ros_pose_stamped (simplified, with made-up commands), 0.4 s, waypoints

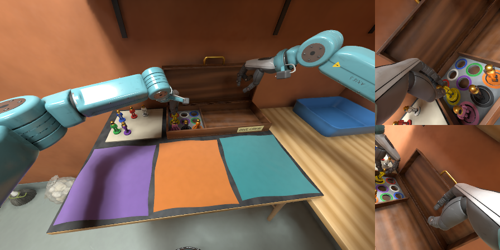R 643 -246 199, 26 15 -95, 83 48 30, 11, tips 15 28 124, 16 65 125, 7 44 74. L 644 32 87, 10 -1 -99, -98 18 -10, 8, tips 15 -36 124, 22 -58 125, 4 -59 125. Base. Head -3 43. Camera 185 -4 426, 73 -4 -68, -5 -100 0
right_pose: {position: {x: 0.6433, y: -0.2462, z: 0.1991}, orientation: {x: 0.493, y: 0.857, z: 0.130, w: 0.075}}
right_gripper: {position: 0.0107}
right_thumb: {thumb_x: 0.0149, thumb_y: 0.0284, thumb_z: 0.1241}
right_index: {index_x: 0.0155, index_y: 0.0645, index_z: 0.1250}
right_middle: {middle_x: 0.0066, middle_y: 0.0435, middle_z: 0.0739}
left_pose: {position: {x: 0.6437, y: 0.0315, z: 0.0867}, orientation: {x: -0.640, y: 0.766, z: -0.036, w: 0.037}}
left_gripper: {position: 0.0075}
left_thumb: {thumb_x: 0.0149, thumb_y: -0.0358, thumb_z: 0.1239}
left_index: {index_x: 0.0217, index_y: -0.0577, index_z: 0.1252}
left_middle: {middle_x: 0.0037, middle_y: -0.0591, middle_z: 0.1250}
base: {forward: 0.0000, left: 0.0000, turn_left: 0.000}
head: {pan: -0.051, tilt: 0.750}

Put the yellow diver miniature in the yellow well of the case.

right_pose: {position: {x: 0.6433, y: -0.2461, z: 0.1991}, orientation: {x: 0.493, y: 0.857, z: 0.130, w: 0.075}}
right_gripper: {position: 0.0108}
right_thumb: {thumb_x: 0.0149, thumb_y: 0.0285, thumb_z: 0.1241}
right_index: {index_x: 0.0152, index_y: 0.0641, index_z: 0.1250}
right_middle: {middle_x: 0.0066, middle_y: 0.0437, middle_z: 0.0732}
left_pose: {position: {x: 0.6428, y: 0.0322, z: 0.0841}, orientation: {x: -0.638, y: 0.766, z: -0.045, w: 0.065}}
left_gripper: {position: 0.0000}
left_thumb: {thumb_x: 0.0159, thumb_y: -0.0416, thumb_z: 0.1222}
left_index: {index_x: 0.0212, index_y: -0.0523, index_z: 0.1233}
left_middle: {middle_x: 0.0039, middle_y: -0.0575, middle_z: 0.1245}
head: {pan: -0.051, tilt: 0.747}
